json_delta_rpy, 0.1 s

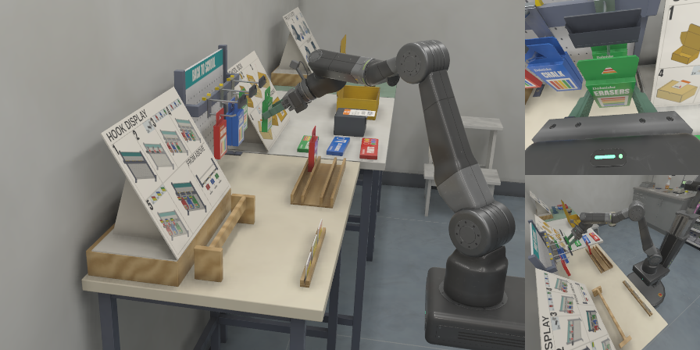R 683 -384 975, 84 2 -54, 2 -100 0, 69. Base. Camera 243 1537 1508, 22 -91 -35, -97 -24 1

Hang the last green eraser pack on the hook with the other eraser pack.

{"arm": {"position": {"x": 4.5, "y": 0.1, "z": -0.1}, "grip": 0.57}}
